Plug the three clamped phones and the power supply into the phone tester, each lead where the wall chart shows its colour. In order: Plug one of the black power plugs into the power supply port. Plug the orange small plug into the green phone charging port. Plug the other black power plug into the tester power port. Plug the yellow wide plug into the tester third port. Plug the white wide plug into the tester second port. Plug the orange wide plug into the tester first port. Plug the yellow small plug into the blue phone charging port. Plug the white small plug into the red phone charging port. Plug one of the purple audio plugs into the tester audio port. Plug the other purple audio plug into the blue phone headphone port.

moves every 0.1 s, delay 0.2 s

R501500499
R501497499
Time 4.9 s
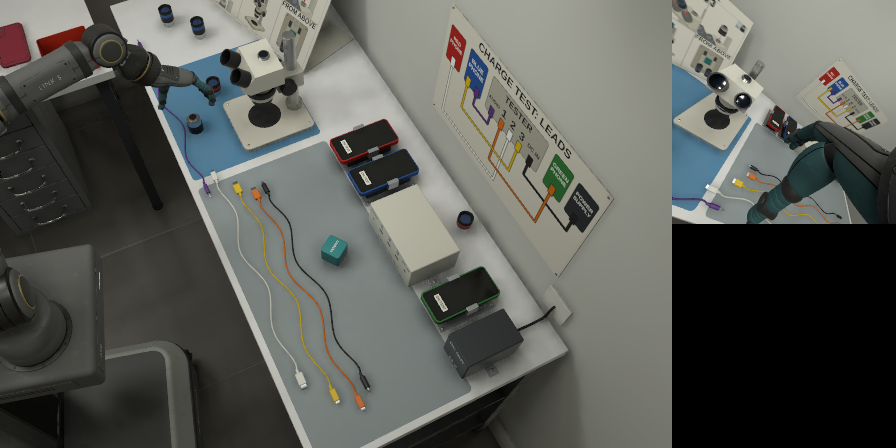C561 R426760466500600500598500520081t513490603i518589604m503590605e344721404

R501491499e500492500
R501482499e500483500
R501473499e500475500
R501467499e501472500
R501468499e501472500
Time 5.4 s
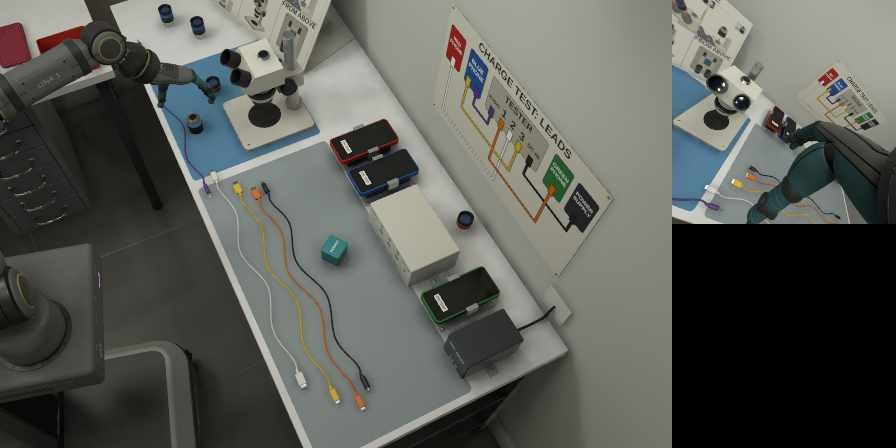C561 R426757466500600500598500520081t513490603i518589604m503590605e344717403

R501470499e501472500
R501471499e500472500
R500472499e500472500
R500473499e500473500
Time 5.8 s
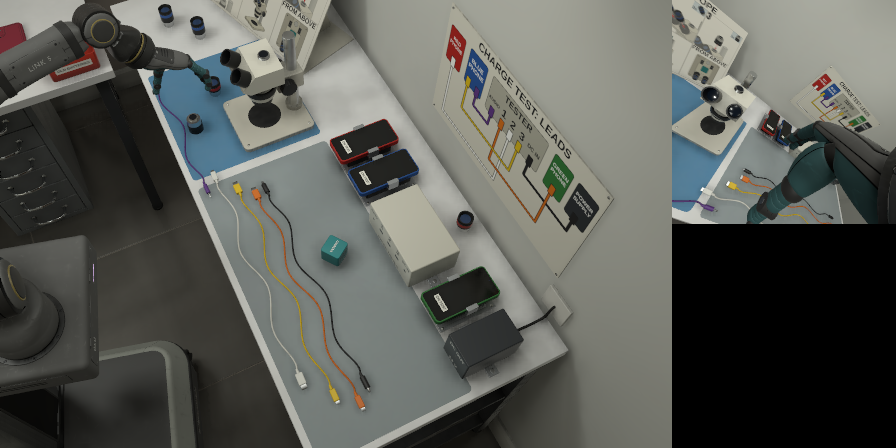C561 R426746466500600500598500520081t513490603i518589604m503590605e345707403

R501478499e499474500
R501485499e499481501
R501493499
hold
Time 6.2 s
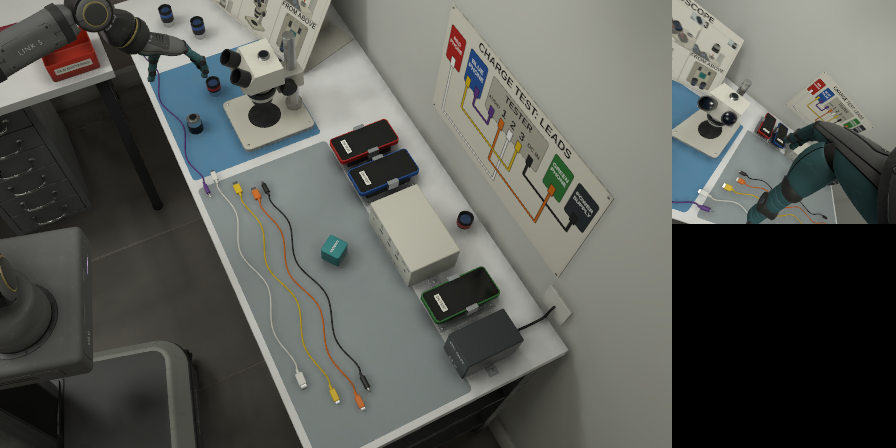C561 R426738466500600500598500520081t513490603i518589604m503590605e344699403

hold
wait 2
R501496498501500500500
R501490497502500499500
R502482495504501498500
